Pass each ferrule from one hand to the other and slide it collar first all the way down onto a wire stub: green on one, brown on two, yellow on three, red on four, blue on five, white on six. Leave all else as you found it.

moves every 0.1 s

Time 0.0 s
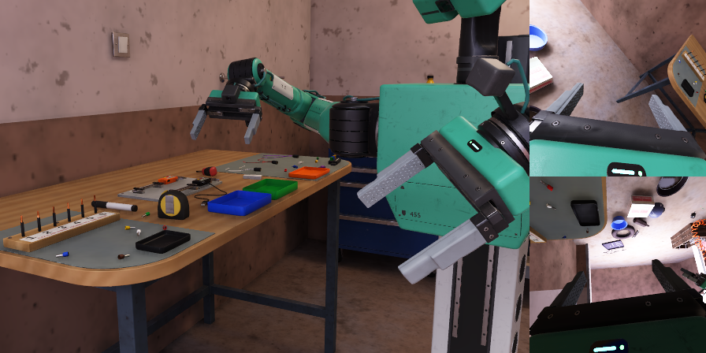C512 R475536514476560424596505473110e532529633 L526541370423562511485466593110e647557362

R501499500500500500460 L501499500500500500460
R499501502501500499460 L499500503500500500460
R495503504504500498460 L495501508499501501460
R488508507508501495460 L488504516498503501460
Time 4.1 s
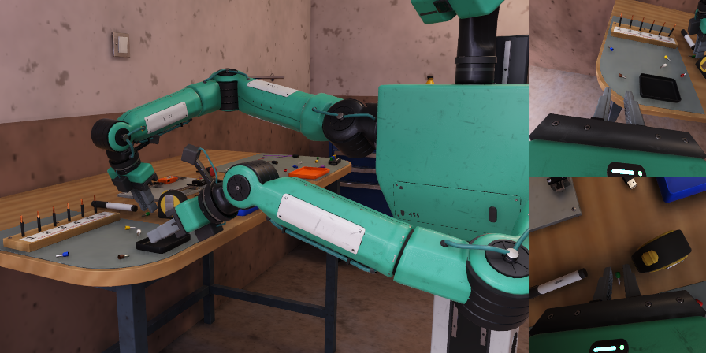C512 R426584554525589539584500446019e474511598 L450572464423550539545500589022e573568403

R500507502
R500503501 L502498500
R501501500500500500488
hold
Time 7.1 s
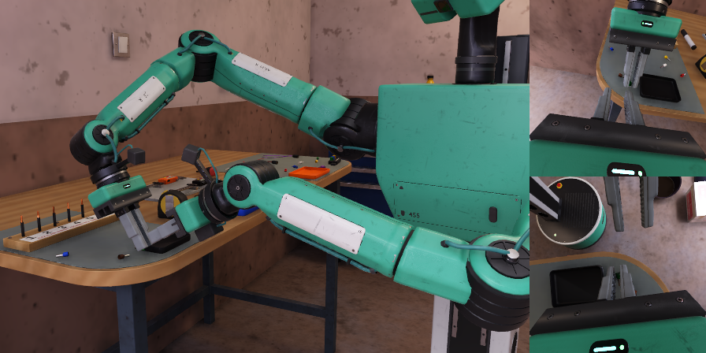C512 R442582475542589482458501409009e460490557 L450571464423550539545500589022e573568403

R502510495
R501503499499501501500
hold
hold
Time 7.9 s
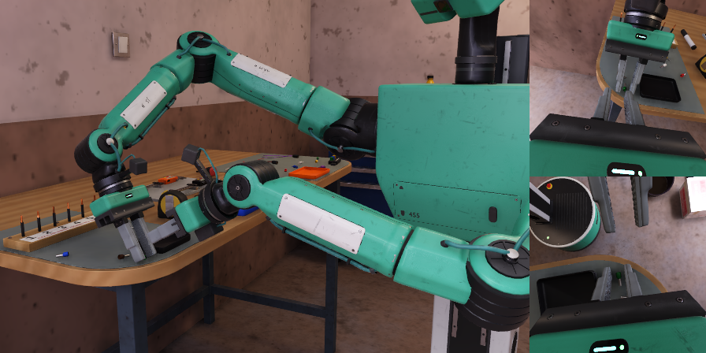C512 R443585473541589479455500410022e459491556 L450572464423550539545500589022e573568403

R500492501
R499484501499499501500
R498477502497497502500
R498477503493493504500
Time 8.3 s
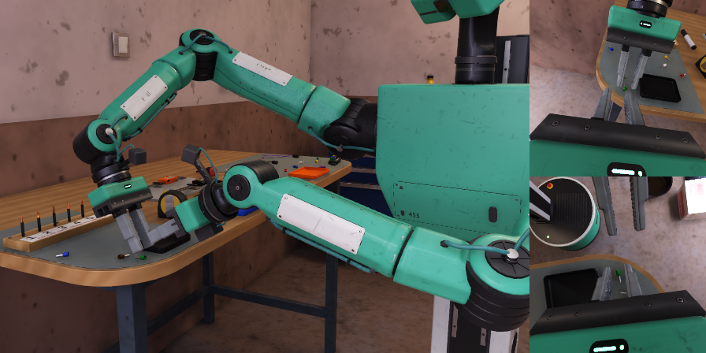C512 R442580474540589478457497410022e461489558 L450572464423550539545500589022e573568403

R498482503488488506500
R498488504483481510500
R498492504478476515500 L501499500
R498493505476473519500
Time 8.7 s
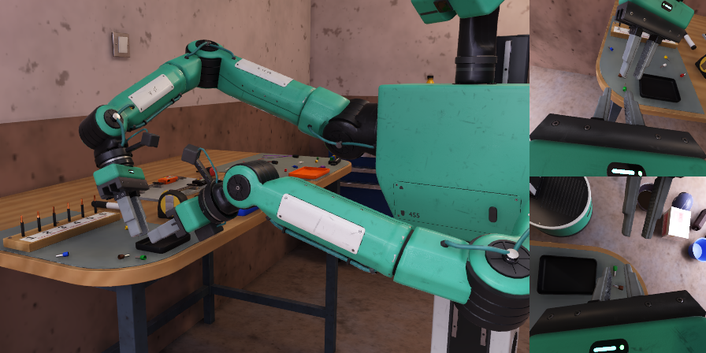C512 R440574475534588467484470406022e462497572 L450572464423550539545500589022e573568403

R497493505476472521500e504547540
R498494504480474520500
R499496503484479517500
R500495502486481515500e505533518
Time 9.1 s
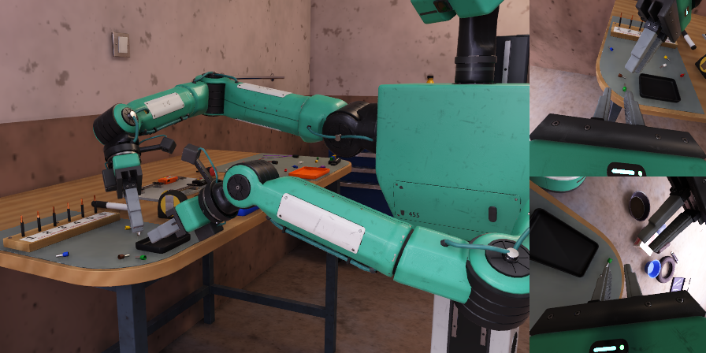C512 R439572476525584452530446422022e464516587 L450571464423550539545500589022e574568403

R501495502485479517500e507510513
R501493503483474521500e509490511
R501492505481470524500e510487511 L500499502
R500492505479468525500 L496502506
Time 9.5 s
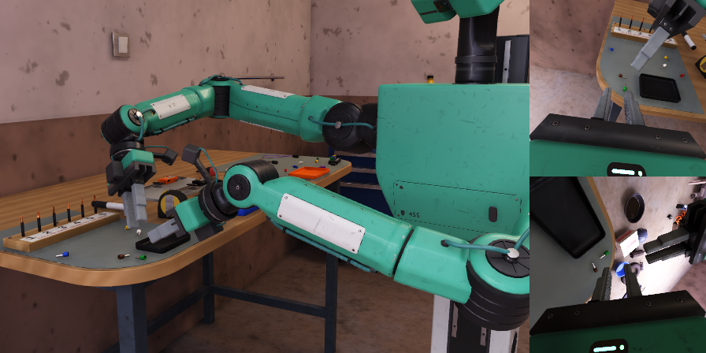C512 R439570478522577440570445455022e468515592 L450571464423550539545500589022e573568403

R500492505479468524500 L490505512
R501492505479468524500 L483508519500501500500
R502492505478468524500 L480510523
R502491505477468523500 L483509520
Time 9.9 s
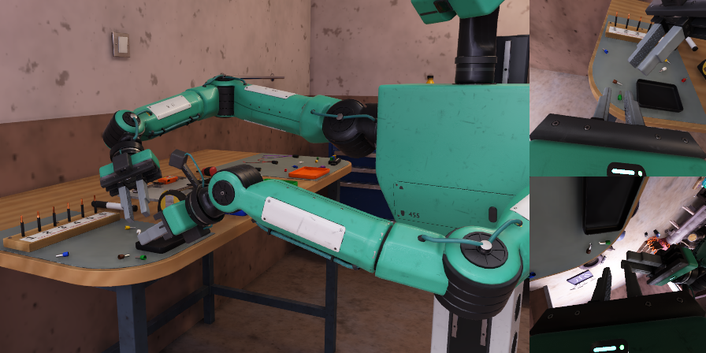C512 R438567480528565430595470509022e471516596 L443575471423550540546500589022e568567411

R502491505476470522500 L489505513
R502491505475471522500 L495502506
R503491505475475521500
R502492505478480519500
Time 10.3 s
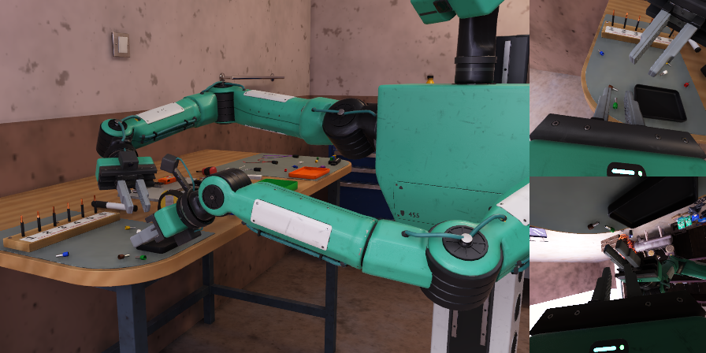C512 R439564482541550423585510552022e471520597 L439577475423550540546500589022e565567415

R502494504482485515500
R502496503488490510500
R501497501493495506500
hold
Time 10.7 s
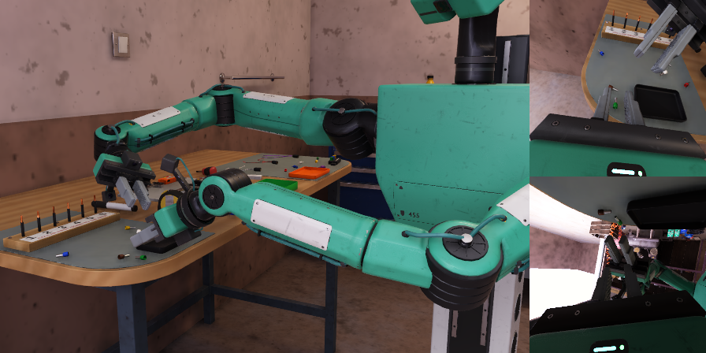C512 R439562483546542421572534560022e471522597 L440577475423550540546500589022e565567415

hold
hold
R502499501 L502502501
L501506501
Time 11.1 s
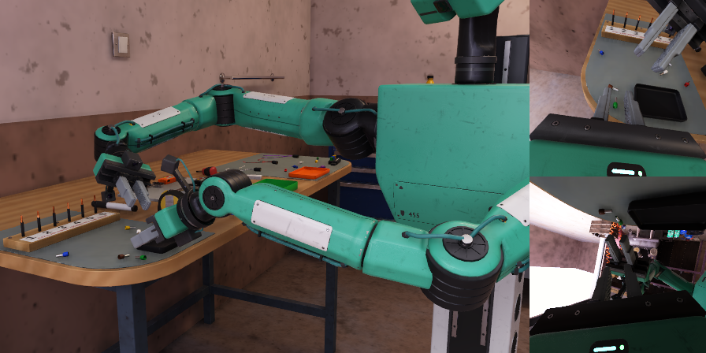C512 R439562483546541421572535560022e471522597 L440578475423550540546500589022e565567415

L501510501501501500500
L501512501
L502512501
L502509501
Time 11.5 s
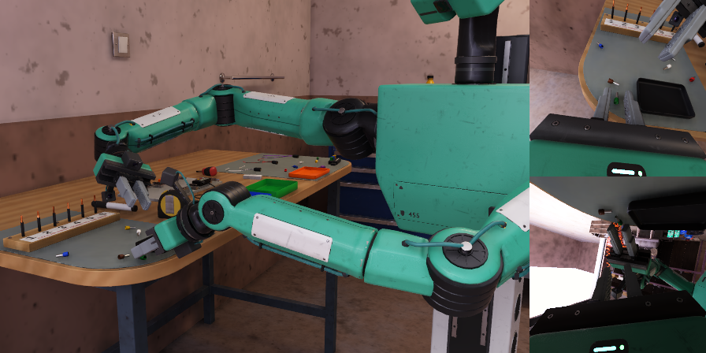C512 R439562483546541421572535560022e471521597 L440583475423550541547499589022e566570416

L502505500
L502501500500501500484
hold
L501499500
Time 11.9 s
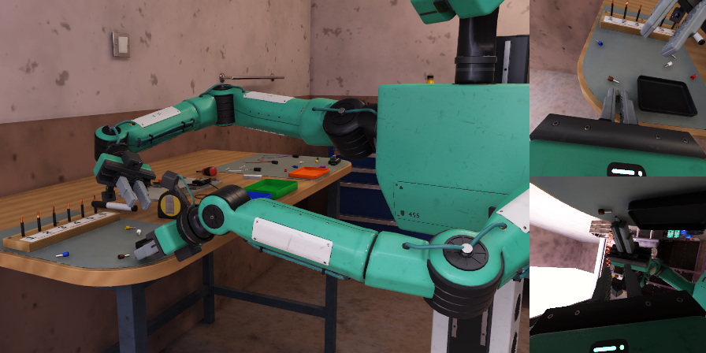C512 R439562483546541421572535560022e471521597 L440584475424550541547499588008e566571416

hold
hold
L501496500
L501491501499500501500
L503480502498503503500
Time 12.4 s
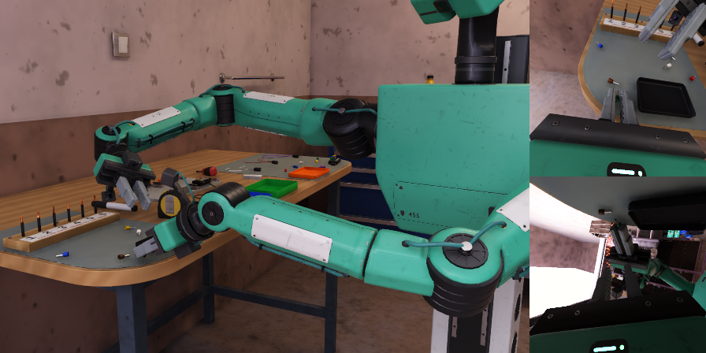C512 R439562483546541421572535560022e471521597 L439583475424550541547500588008e566570416

L505472502496507505500
L506467502493511508500
L507466503491515511500
L509467504490518512500
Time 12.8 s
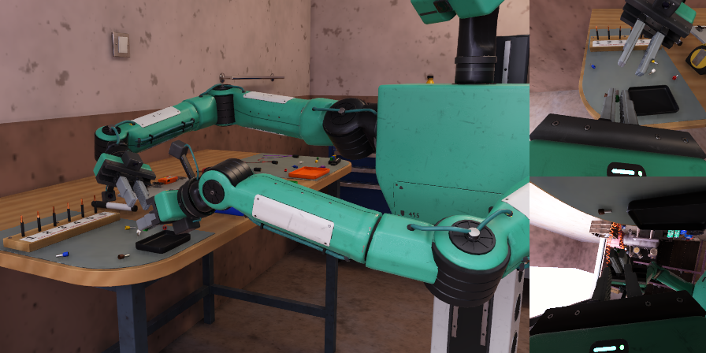C512 R439562483546541421572535560022e471521597 L442569476426545550562516577008e566564412

L510471504489518512500
L508477504491514510500
L506484503494510508500
L504491502497506504500
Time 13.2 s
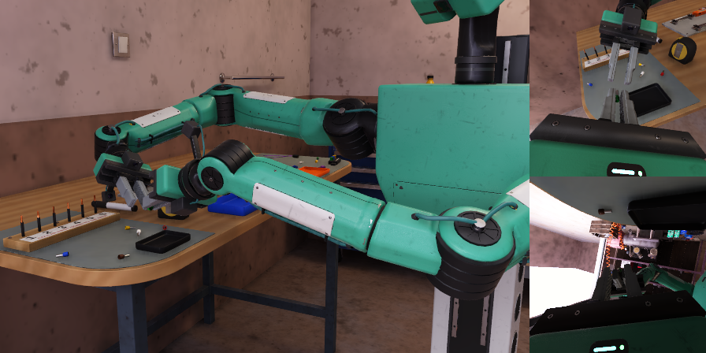C512 R439562483546541421572535560022e471521597 L444560478430541559572534561008e566561410

hold
hold
hold
R503499497500499500500
R505499494
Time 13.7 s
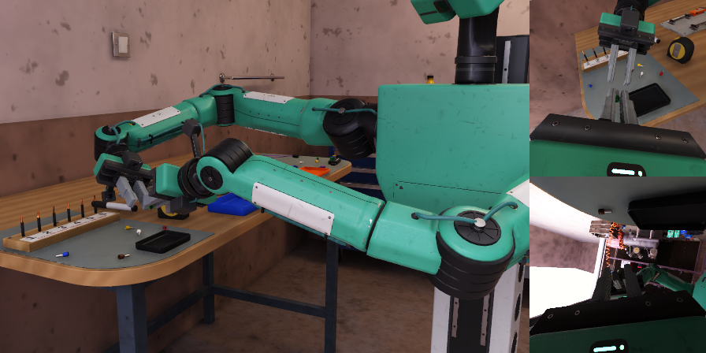C512 R439562483546541422572535561022e471522597 L445560478431542559572534560008e566560410

R507500492500499500500
R508500492500499501500
R508500492500499501500
R506500493500499500500
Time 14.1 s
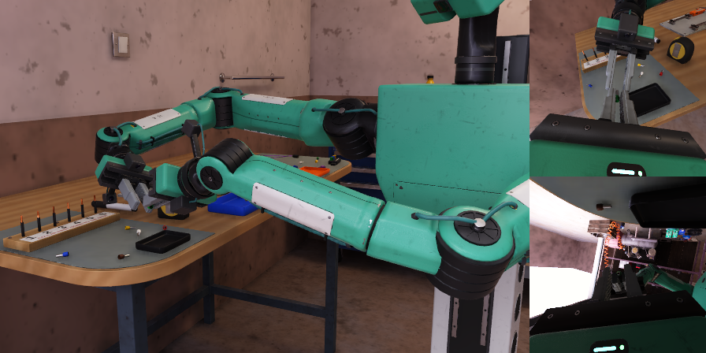C512 R442563479547542422571535562022e470524596 L444560478431542559572534561008e566560410

R504500496
R503499498500500500478
hold
hold
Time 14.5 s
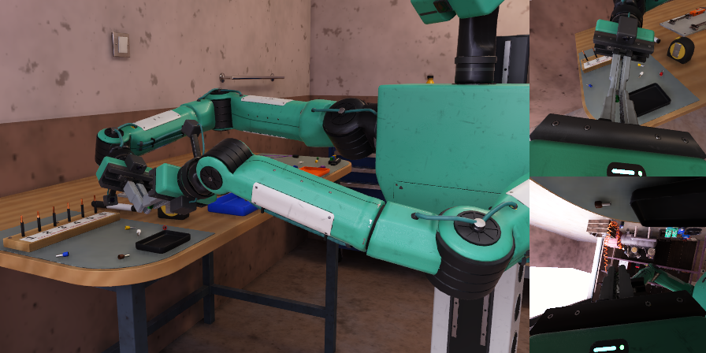C512 R442563478548542423570535562005e469524595 L444560478431542559572534561008e566560410

hold
L501499500500500501514
hold
hold
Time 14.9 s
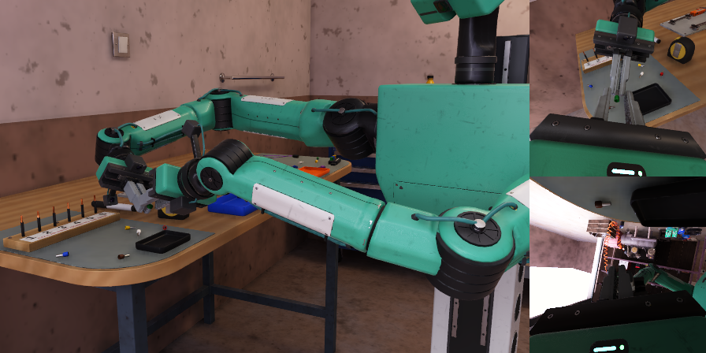C512 R442563478548542423570535562004e469524595 L444560478431541559572534561022e566561410

hold
L502498500
R500499502 L504498498
R498498503500500502500 L507498495
R491497506500502507500 L512496489
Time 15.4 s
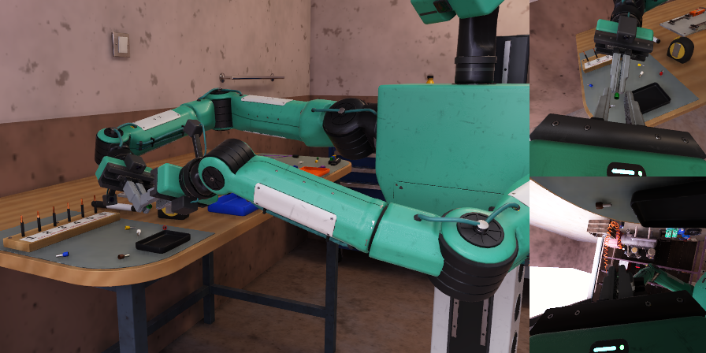C512 R442563479547542423570535562004e469524595 L445560477430541559572534561022e567561409

R482497508500504513500 L518493483
R473496508501508521500 L523488477500501500500
R465495507503512529500 L526485474
R458493507504516533500 L524484476
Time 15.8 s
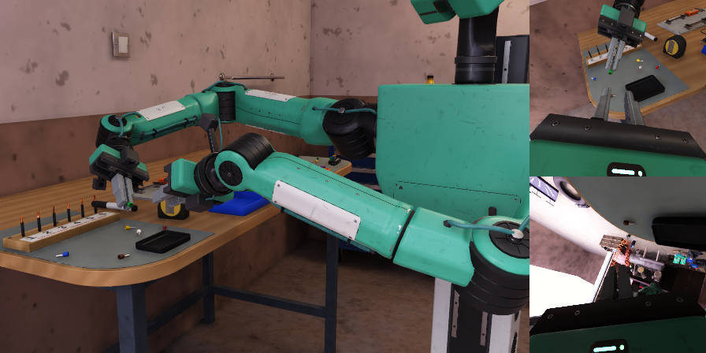C512 R430562482524554419563554555004e473518599 L454556467431541559572534560022e574561399

R454493507506519534500 L520485480
R453495509510519532500 L513489488
R454496510514519527500 L507495495
R456497510517517521500e493476483 L503498498
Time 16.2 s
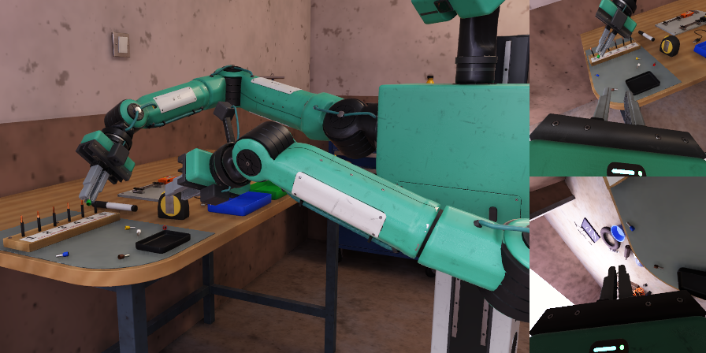C512 R410560486476565428548572550004e476507599 L460552462431541560572534560022e578560394

R459498510520515516500
R463500512522513510500 L501499500
R468502512524510506500
R470502513525508504500e483479462
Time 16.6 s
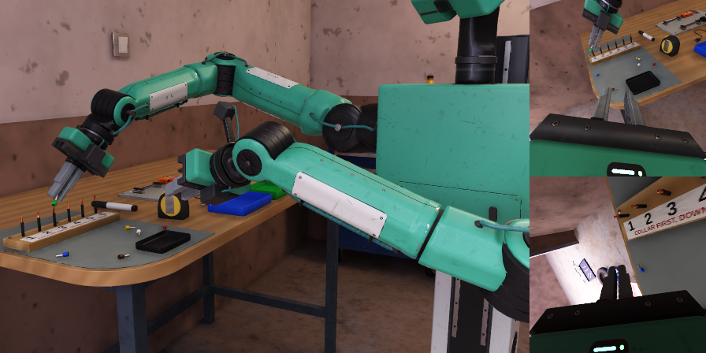C512 R394560489454578457546562564004e470500588 L460552461431541560572534560022e578560394

R473503513526505501500
R476502511527502499500
R477503510528501498500e486475442
R476503511530499498500e485483438
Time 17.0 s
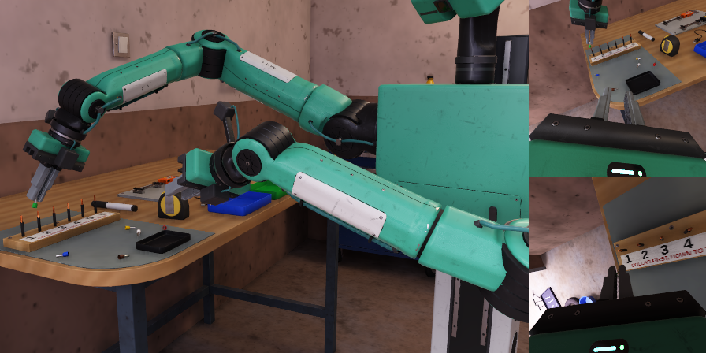C512 R382561494452588493549533581004e465488567 L460552461431541560572534560022e578560394

R477503511529498498500e487490438
R483502507523497498500
R490500505515498499500
R496498503
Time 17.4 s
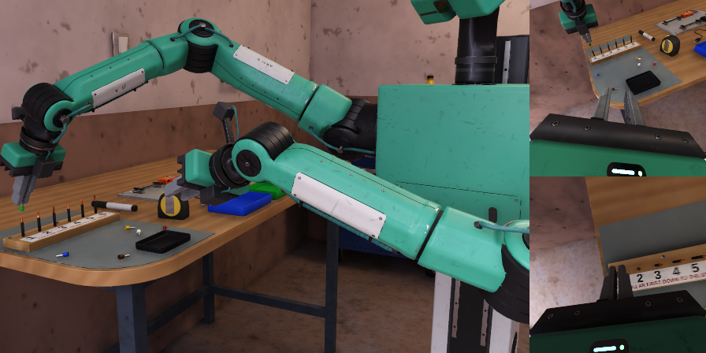C512 R373563497455586522547502588004e461485547 L460552461431541560572534560022e578560394

hold
R502499501500500500500
hold
hold
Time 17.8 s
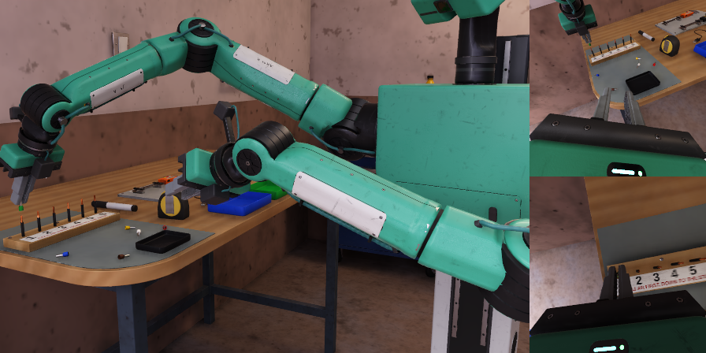C512 R373563497455586523547501588004e461485546 L460552461431541560572534560022e578560394

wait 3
R502498501
L502499501
hold
R501498501
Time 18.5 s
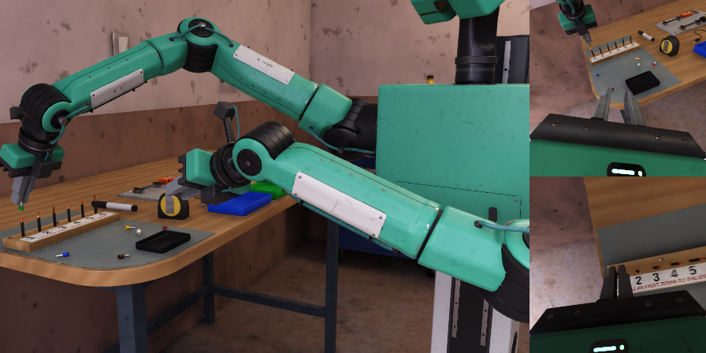C512 R373563498455586523547501588004e461485546 L460552462431541560572534560022e578560394

hold
hold
R502499499
R502500499501499501500
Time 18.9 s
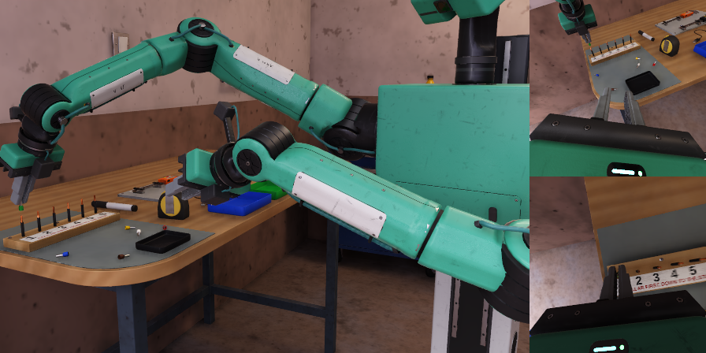C512 R373563498455586523547501588004e461485546 L460552462431541560572534560022e578560394

R502502498502499501500
R502504498
R502506499
R501507500
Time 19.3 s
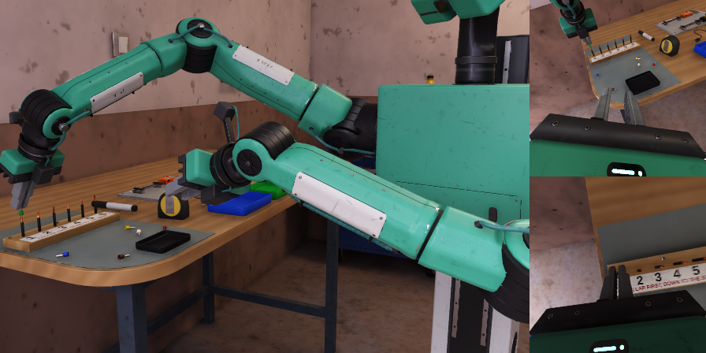C512 R373566497454585524546500589004e460485545 L460552462431541560572534560022e578560394

R501508501
R502509501
R502508500
R502507501
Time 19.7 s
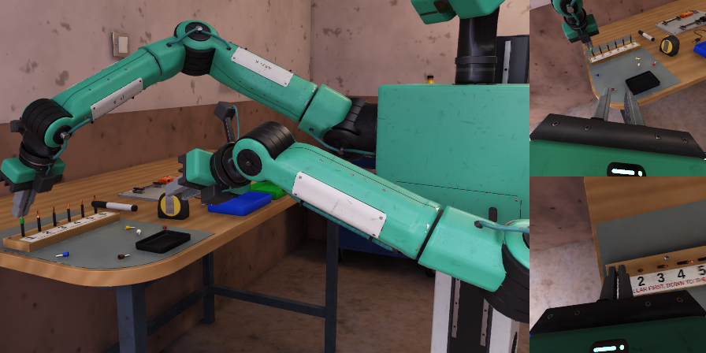C512 R373570497454585524546500589004e459486544 L460552462431541560572534560022e578560394

R502504501501500500500
R502502500
hold
hold
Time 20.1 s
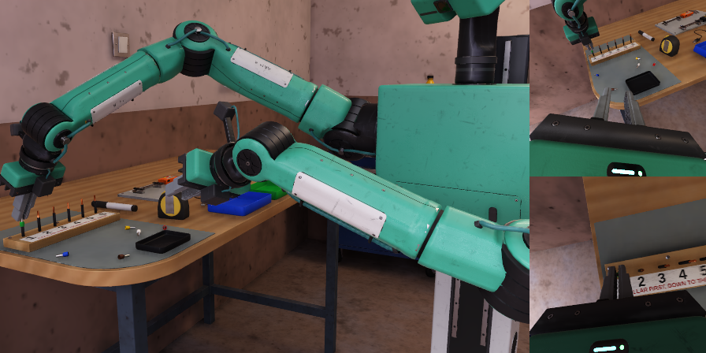C512 R373571497454585525546499589004e459487543 L460552462431541560572534560022e578560394

R502499501500500500518
hold
hold
R501498500
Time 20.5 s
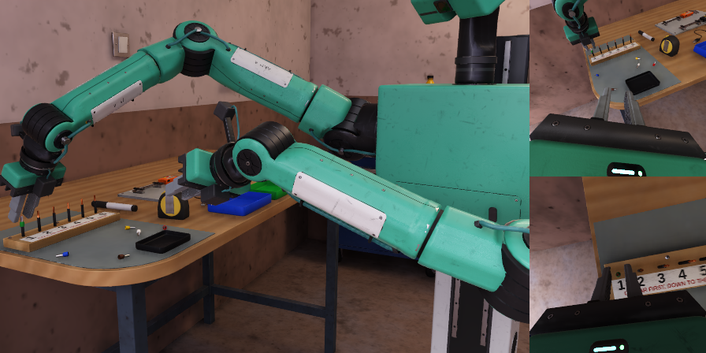C512 R373571497454585525546499589022e459487543 L460552462431541560572534560022e578560394

hold
R502495500
R503491500
R506485498498501501500
R509479496497503501500
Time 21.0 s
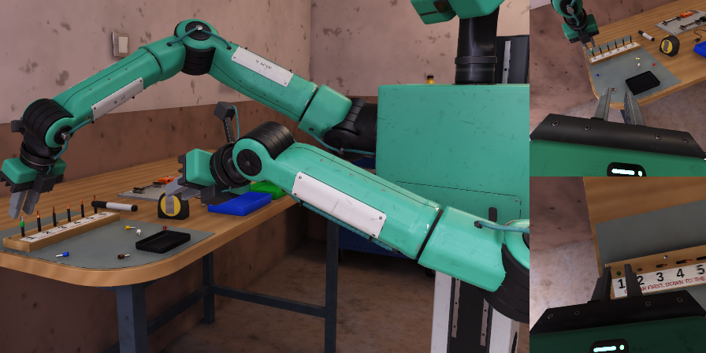C512 R374568496454585524546500589022e460485544 L460552462431541560572534560022e578560394

R515481494493507501500
R521489491487513502500
R529499489480520503500 L501499501
R535506486475526503500
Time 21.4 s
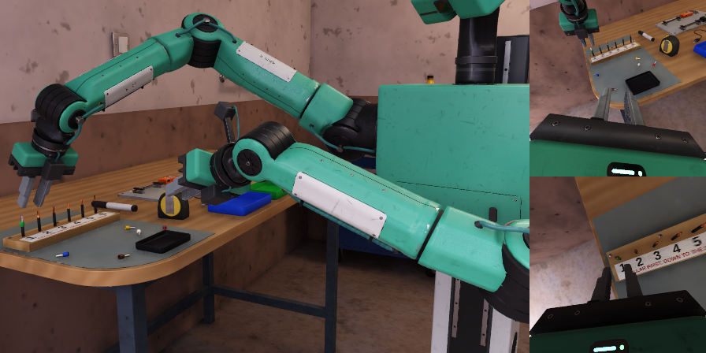C512 R382564493455588516562517577022e463482550 L460552462431541560572534560022e578560394

R539509485472530501500
R541510484471532499500e503505524
R542510483471533497500
R542510483471533495500
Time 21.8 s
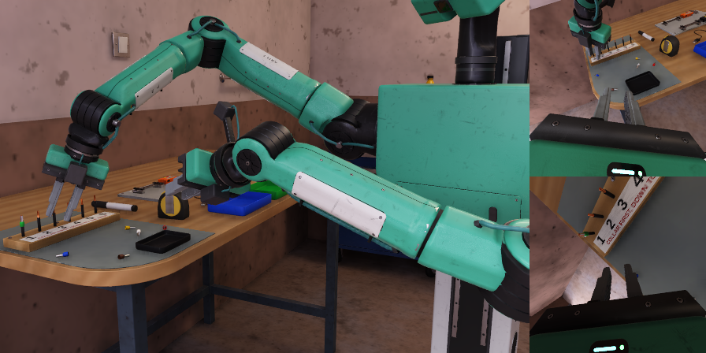C512 R399569486459591498587540529022e465482561 L460552462431541560572534560022e578560394

R543509483471533493500
R543509484472533491500
R541509484474533489500
R539509485475531487500
